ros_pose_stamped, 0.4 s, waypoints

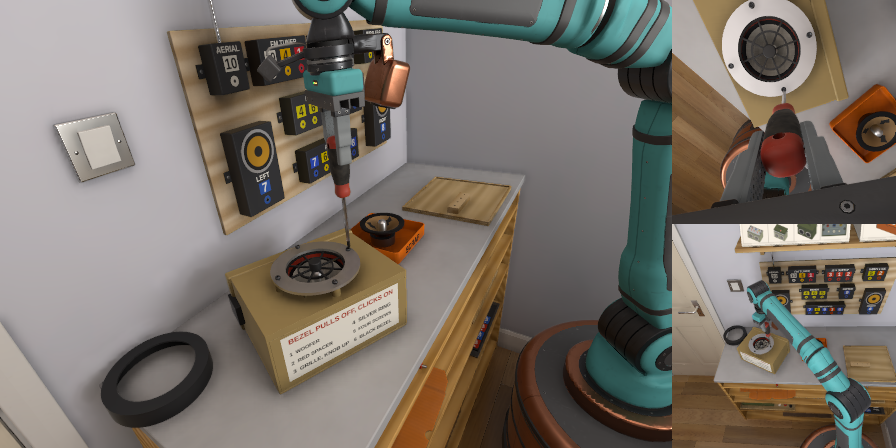R 623 339 1143, 0 0 -100, 76 -65 0, 30. Camera 377 824 1301, 43 -78 -46, -90 -43 -10
pose: {position: {x: 0.6232, y: 0.3390, z: 1.1426}, orientation: {x: 0.909, y: 0.417, z: -0.001, w: 0.001}}
gripper: {position: 0.0302}

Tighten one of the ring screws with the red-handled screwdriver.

pose: {position: {x: 0.6242, y: 0.3397, z: 1.1462}, orientation: {x: 0.884, y: 0.468, z: 0.000, w: 0.001}}
gripper: {position: 0.0211}
